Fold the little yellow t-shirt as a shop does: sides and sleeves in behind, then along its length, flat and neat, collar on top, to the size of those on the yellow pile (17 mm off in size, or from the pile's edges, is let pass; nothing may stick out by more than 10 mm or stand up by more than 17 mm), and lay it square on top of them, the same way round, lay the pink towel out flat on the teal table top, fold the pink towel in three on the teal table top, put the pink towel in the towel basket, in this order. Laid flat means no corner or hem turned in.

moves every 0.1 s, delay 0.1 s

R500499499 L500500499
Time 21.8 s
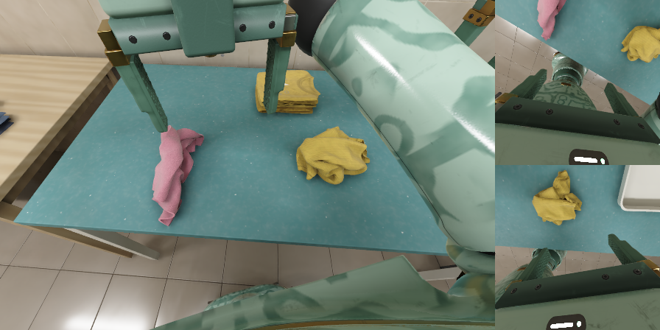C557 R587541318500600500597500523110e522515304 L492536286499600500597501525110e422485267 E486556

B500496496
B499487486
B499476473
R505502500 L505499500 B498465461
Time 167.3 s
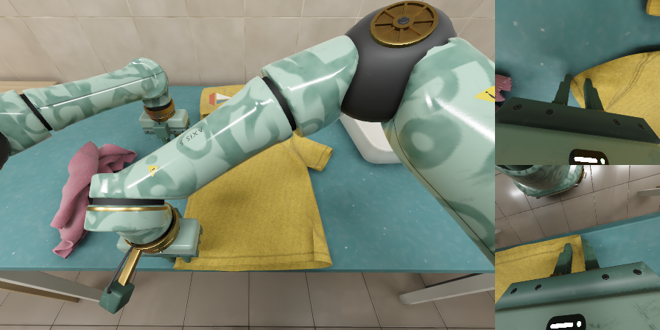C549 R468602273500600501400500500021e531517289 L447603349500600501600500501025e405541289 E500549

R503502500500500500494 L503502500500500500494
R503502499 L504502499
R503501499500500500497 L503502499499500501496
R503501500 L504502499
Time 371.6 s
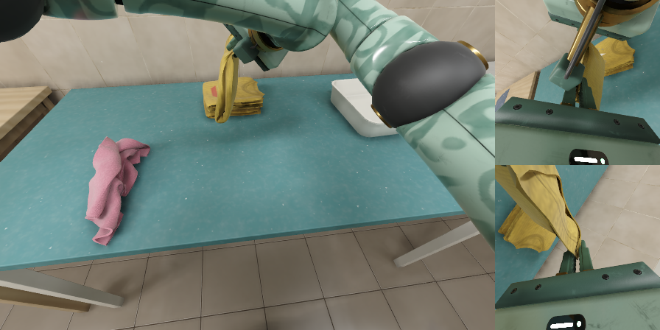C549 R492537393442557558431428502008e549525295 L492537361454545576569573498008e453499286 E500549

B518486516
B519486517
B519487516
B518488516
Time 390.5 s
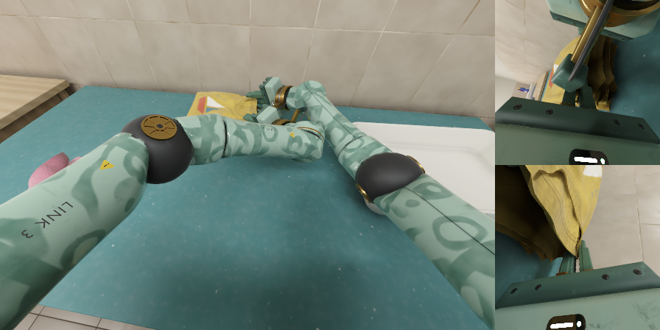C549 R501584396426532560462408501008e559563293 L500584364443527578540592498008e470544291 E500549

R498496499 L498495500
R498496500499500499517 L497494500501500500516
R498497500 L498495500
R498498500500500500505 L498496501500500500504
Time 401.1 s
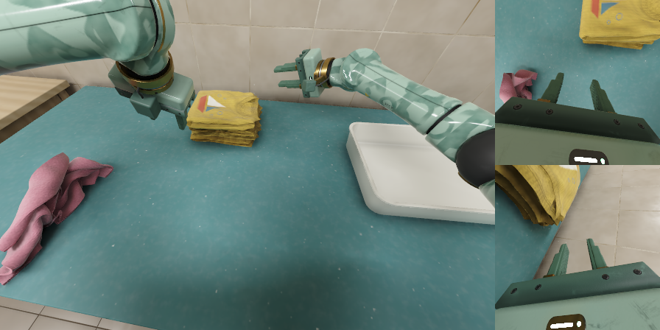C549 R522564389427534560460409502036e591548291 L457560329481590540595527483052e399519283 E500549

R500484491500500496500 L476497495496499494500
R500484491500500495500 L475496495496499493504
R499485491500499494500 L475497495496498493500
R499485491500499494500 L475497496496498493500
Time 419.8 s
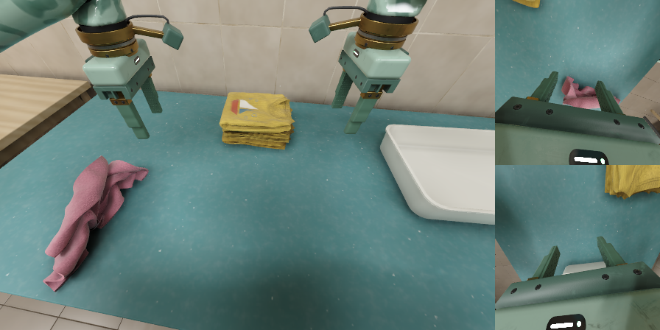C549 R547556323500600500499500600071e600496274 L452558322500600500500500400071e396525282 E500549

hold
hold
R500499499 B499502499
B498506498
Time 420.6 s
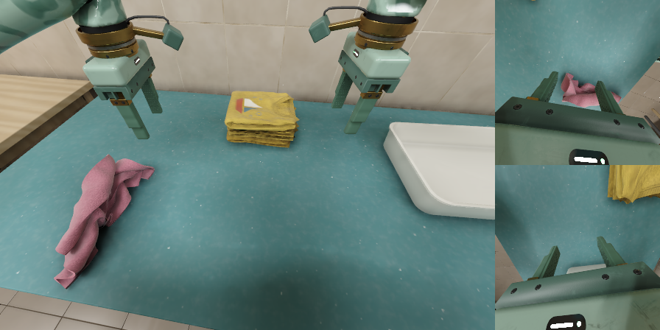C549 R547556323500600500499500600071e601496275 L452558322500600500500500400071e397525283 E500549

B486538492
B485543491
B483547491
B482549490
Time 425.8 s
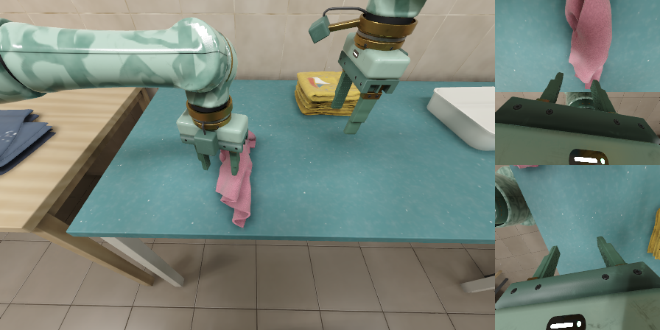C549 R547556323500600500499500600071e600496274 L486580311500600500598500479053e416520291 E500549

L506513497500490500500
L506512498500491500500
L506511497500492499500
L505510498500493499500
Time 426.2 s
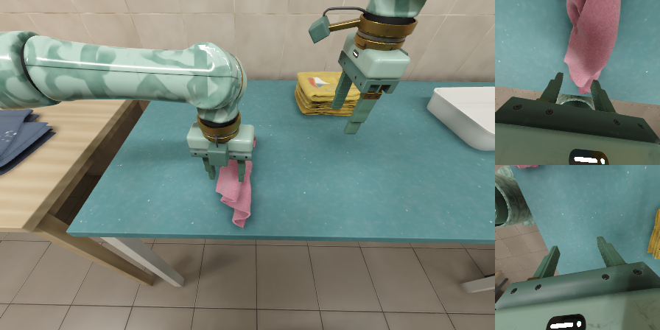C549 R547556323500600500499500600071e600496274 L489585310500600500600500493053e419521293 E500549

L504509498500494500500
L502507499501496500500
L502504499501497500500
L501502499
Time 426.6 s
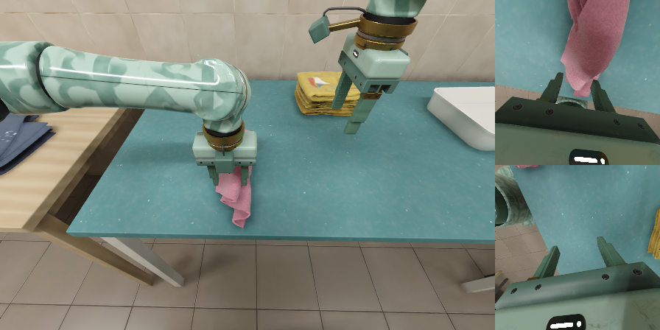C549 R547556323500600500499500600071e600496274 L490589309500600500600500501053e420523293 E500549

hold
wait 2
L500500499
L500501499
L500503499
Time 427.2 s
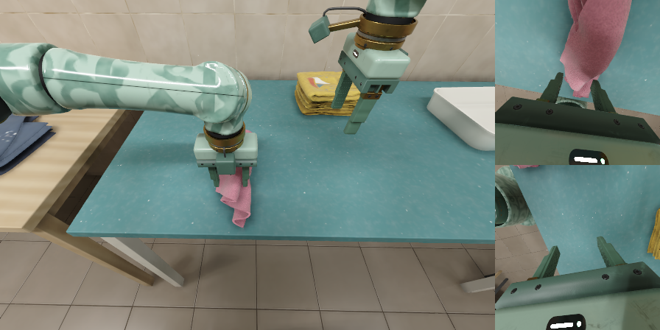C549 R547556323500600500499500600071e600496274 L491590309500600500600500501053e420523294 E500549

L500504499
L499505499
L499505500
L500505500
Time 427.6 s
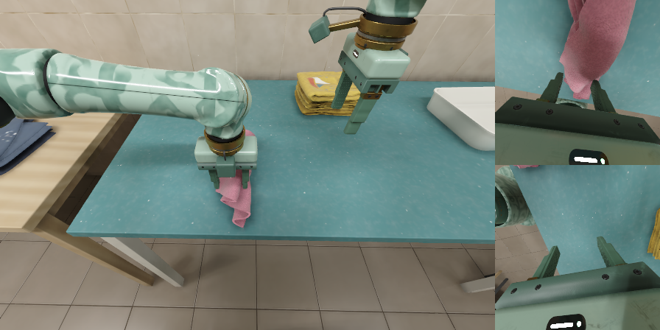C549 R547556323500600500499500600071e600496274 L490592309500600500600500501053e420524294 E500549

L500505499
L500505499
L500505499
L500505499e499509501
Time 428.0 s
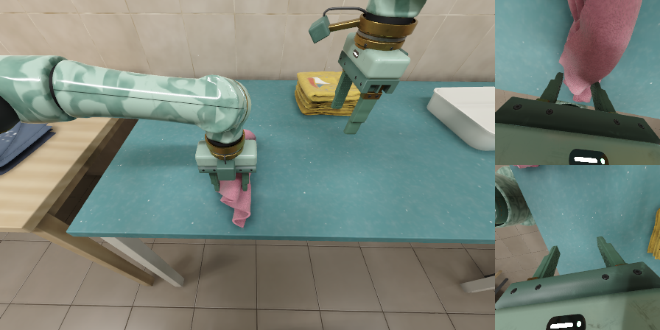C549 R547556323500600500499500600071e600496274 L490594309500600500600500501053e420526294 E500549

L500506500e498509501
L499506500
L500505499
L500504499
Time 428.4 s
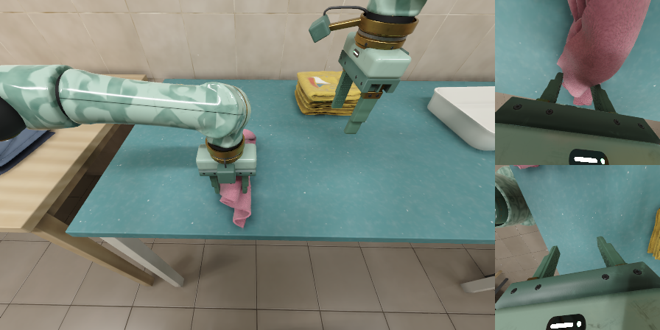C549 R547556323500600500499500600071e600496274 L490597309500600500600500501053e420529294 E500549

L500504499499500499500
L500504500
L500503500
hold
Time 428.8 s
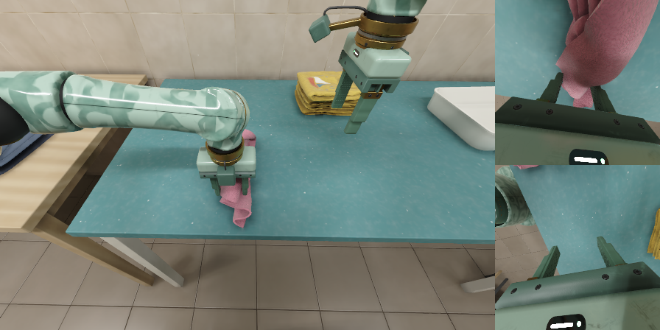C549 R547556323500600500499500600071e600496274 L490599309501600499600499501053e420530294 E500549

hold
L499500499500500501494
hold
L500500500501500500492
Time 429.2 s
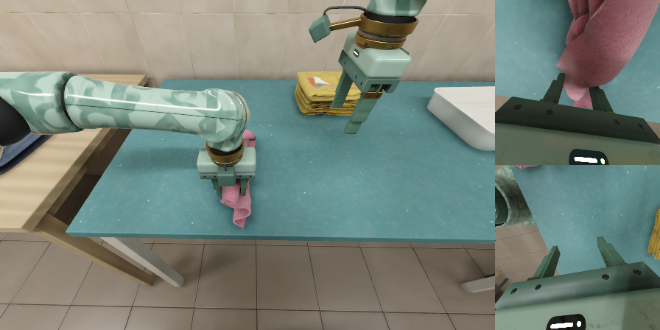C549 R547556323500600500499500600071e600496274 L490599309500600499600500501047e420530294 E500549

hold
L500500499500500500490
hold
L500501500500501501490
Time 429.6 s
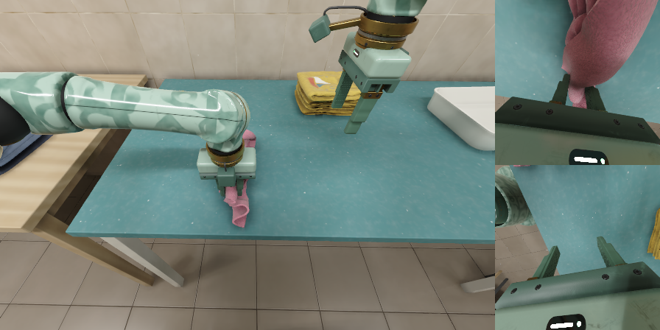C549 R547556323500600500499500600071e600496274 L490599309500600500600500501029e420530294 E500549

hold
L500500499501500500490
L500500499501499500490
L499500500500500500500
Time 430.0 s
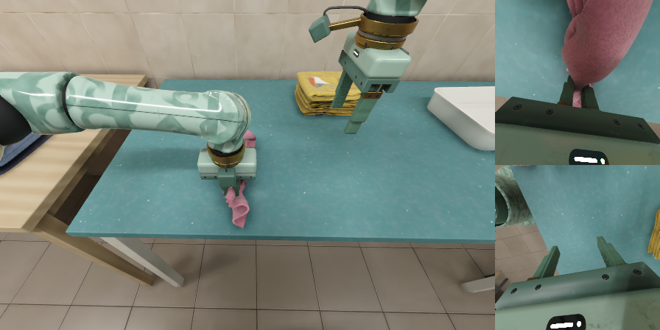C549 R547556323500600500499500600071e600496274 L490599309500600501600500501014e420530294 E500549

hold
hold
L500501499500500500508
L500501499500500500490
hold
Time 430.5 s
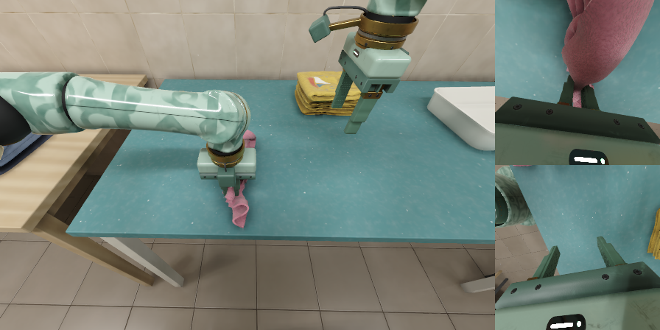C549 R547556323500600500499500600071e600496274 L490599309500600500600500500015e420530294 E500549

L500500499500500500494
L500500500500500500494
L500500500500500500494
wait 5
L500497499
L500494500500499500500
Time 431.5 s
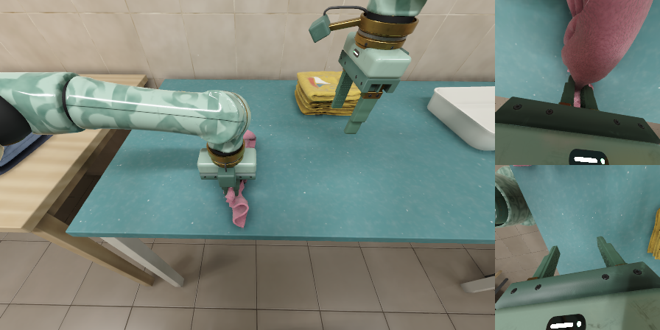C549 R547556323500600500499500600071e600496274 L490599309500600500600500500011e420530294 E500549

L500490500
L500487501
L500485501
L500483501
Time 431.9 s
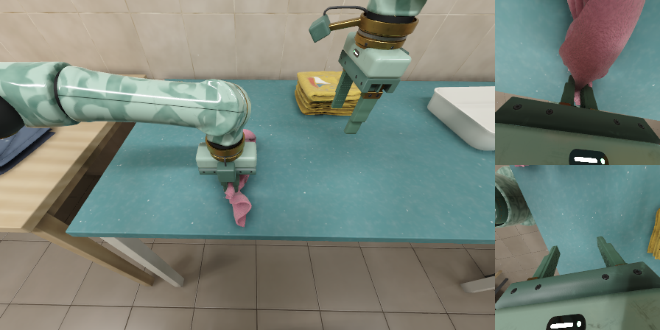C549 R547556323500600500499500600071e600496274 L490595309500600500600500501011e420528294 E500549

L500481501
L500481501
L500481502
L500480502
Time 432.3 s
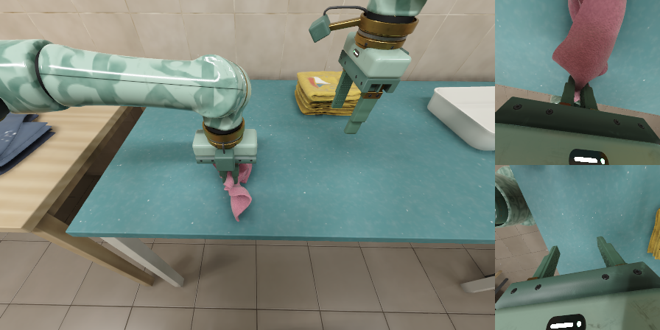C549 R547556323500600500499500600071e600496274 L490587310500600500600500501011e420523293 E500549

L500479503500499500500
L500480504
L500478506
L500476508
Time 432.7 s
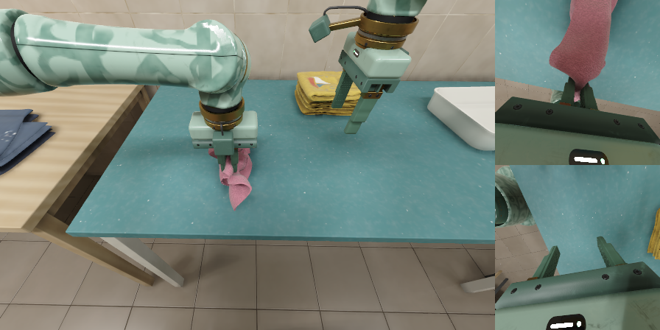C549 R547556323500600500499500600071e600496274 L490578312499600500600501502011e420517292 E500549

L500475510
L500474511
L499474512
L500475513
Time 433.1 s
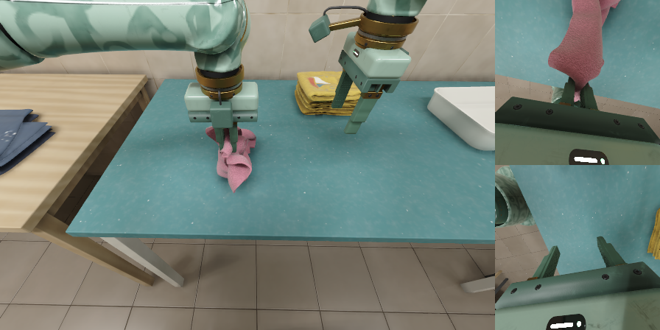C549 R547556323500600500499500600071e600496274 L490568316500600500600500502011e422511291 E500549

L500475514
L500476514
L500477513
L500479513
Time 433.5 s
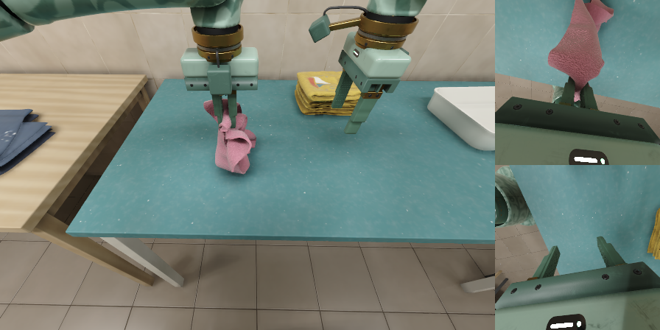C549 R547556323500600500499500600071e600496274 L490557323500600500600500502011e425506290 E500549

L500480514
L500481515
L499481516
L499482516
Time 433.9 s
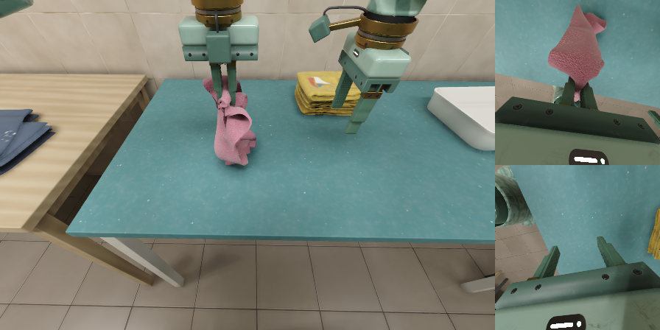C549 R547556323500600500499500600071e600496274 L490549329499600500600501502011e430503289 E500549

L500483516
L500485515
L500488512
L500492509
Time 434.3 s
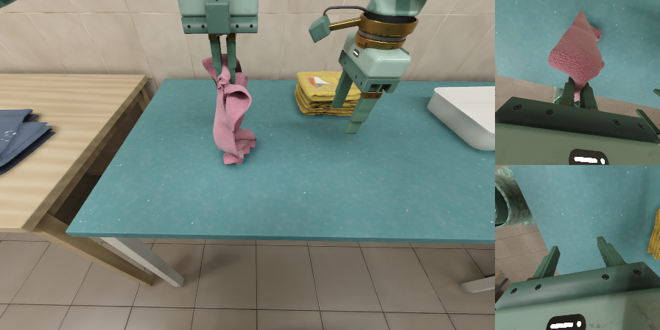C549 R547556323500600500499500600071e600496274 L490542336499600500600501502011e436501289 E500549

L500496504
hold
L499499499500500499500
hold
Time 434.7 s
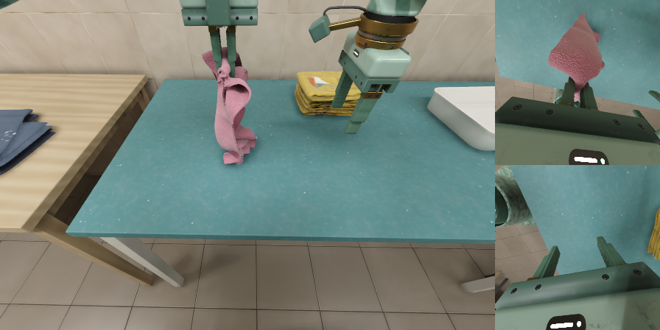C549 R547556323500600500499500600071e600496274 L490541338499600500600501502011e439501289 E500549

L500499499
R500495499e500496499 L501495499e502499500
R500488498e499490496 L500488498501500500500e503492497
R500481497501500500500e497484494 L500481497e505485494
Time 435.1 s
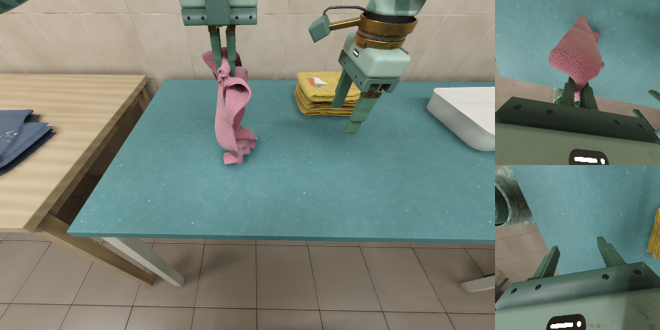C549 R547555324500600500499500600071e600497274 L490541339500600500600500502011e438503289 E500549

R500477497e496481494 L500476497e508482492
R500476499e496480494 L501475499e509481492
R499478499e496481496 L500478499e509482493
R499479499e496480496 L500479499e508482493
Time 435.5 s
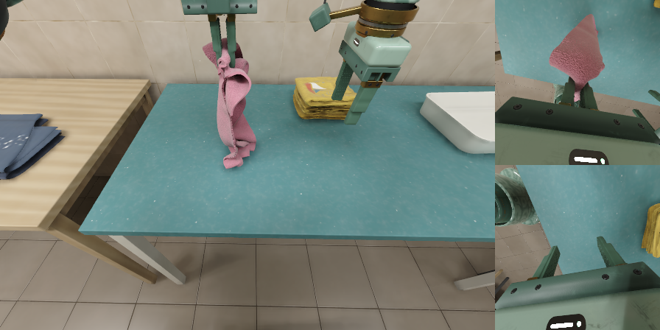C549 R547553327500600501499499600071e598496276 L490538342500600501600500502011e441502290 E500549

R500478500e496479495 L500478499e509481492
R500479499e496480495 L500479499501500500500e509482493
R500481499e496481496 L500481500e509483493
R500481500e496481496 L500481500e510484493
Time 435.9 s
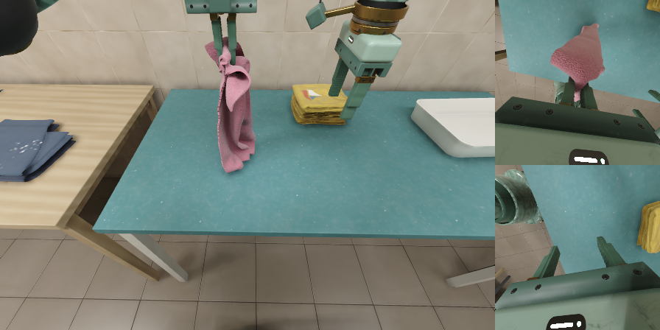C549 R547553332500600501499499600071e596497279 L490538346500600501600500502011e445504292 E500549

R500481500e496482496 L500480500e511484493
R500482499e497484497 L500482500e511486494
R500483499e497484497 L500484500500500500500e511486494
R500483500e497483497 L500484500e512486494
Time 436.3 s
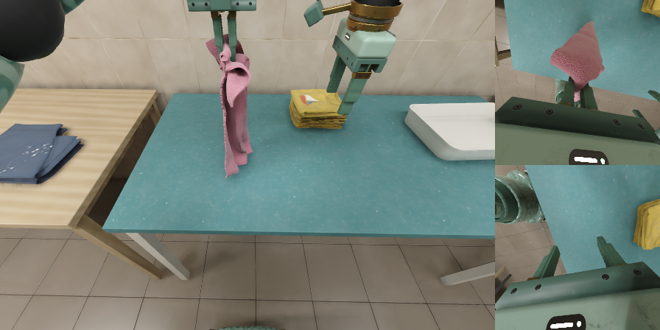C549 R547554336500600501499499600071e595497281 L490539350500600501600500502011e450505293 E500549

R500482501e496482497 L500481500e515486493
R500483500e496483498 L500482500e517487493
R500489500e497487499 L500489500500500500500e514490494
R500495501500500500500e498492500 L500496501e509494497
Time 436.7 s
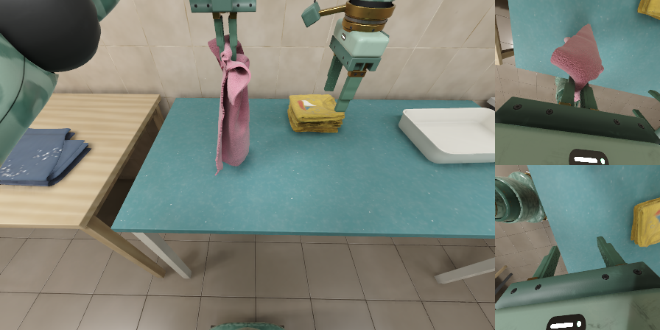C549 R547555339500600501499499600071e593498283 L490540354500600500600500502011e456507293 E500549

Re499497501 L500499501e504497500
hold
hold
hold
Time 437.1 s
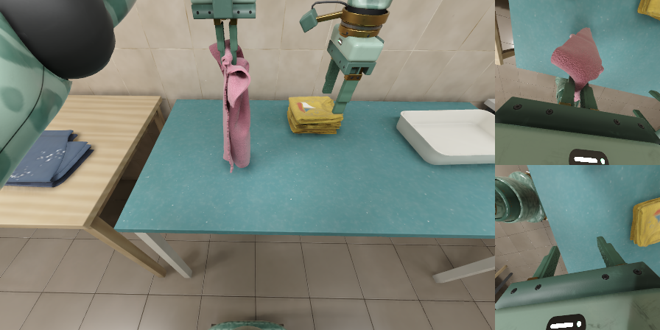C549 R547557341500600501499499600071e592498284 L490542356500600500600500502011e458508293 E500549

hold
hold
hold
hold
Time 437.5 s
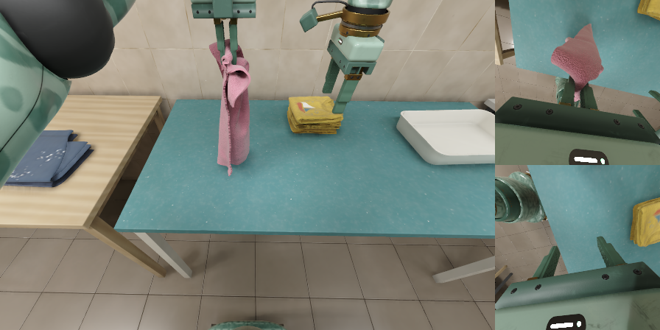C549 R547557341500600501499499600071e592498284 L490542355500600500600500502011e458508293 E500549

hold
hold
hold
hold
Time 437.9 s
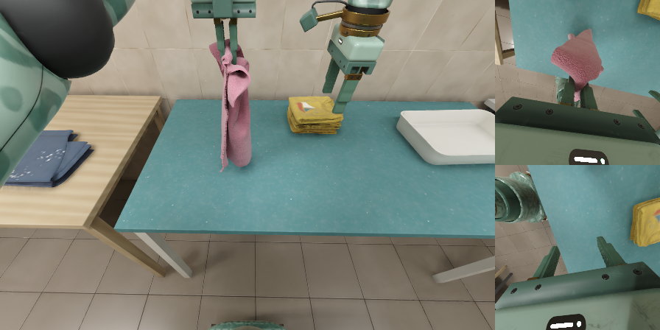C549 R547557341500600501499499600071e592498284 L490542355500600500600500502011e458508293 E500549

hold
hold
hold
R500500499
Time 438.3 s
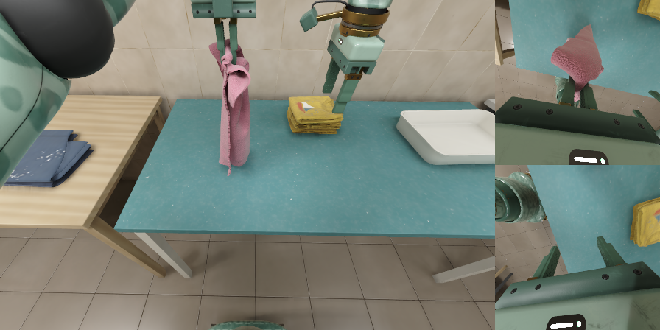C549 R547557341500600501499499600071e592498284 L490542355500600500600500502011e458508293 E500549

hold
hold
hold
hold
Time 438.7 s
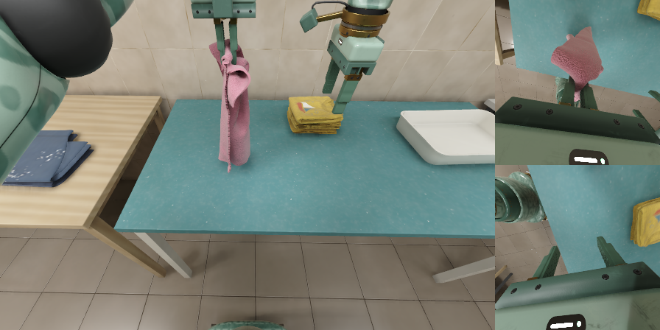C549 R547557341500600501499499600071e592498284 L490542355500600500600500502011e458508293 E500549

hold
hold
hold
hold
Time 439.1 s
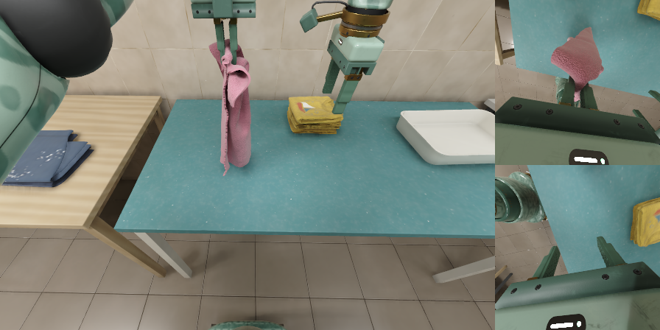C549 R547557341500600501499499600071e592498284 L490542355500600500600500502011e458508293 E500549

hold
hold
hold
hold
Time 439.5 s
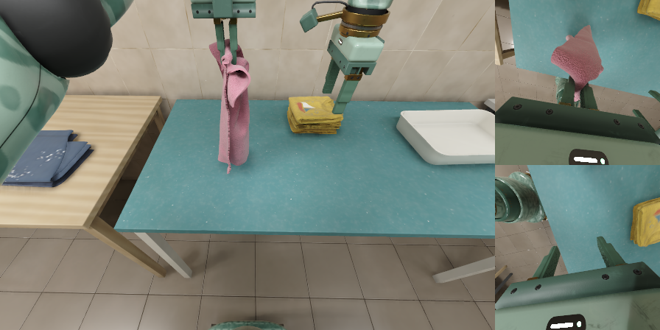C549 R547557341500600501499499600071e592498284 L490542355500600500600500502011e458508293 E500549

hold
hold
hold
hold
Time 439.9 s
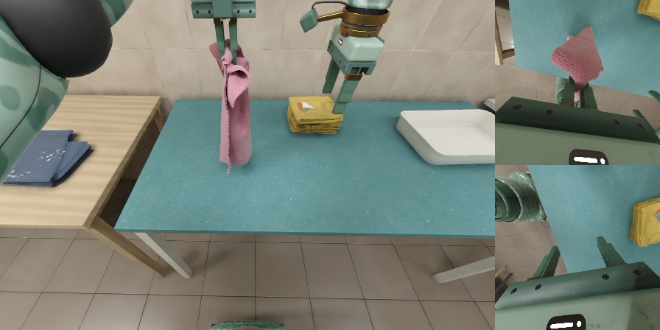C549 R547557341500600501499499600071e592498284 L490542355500600500600500502011e458508293 E500549

hold
hold
hold
hold
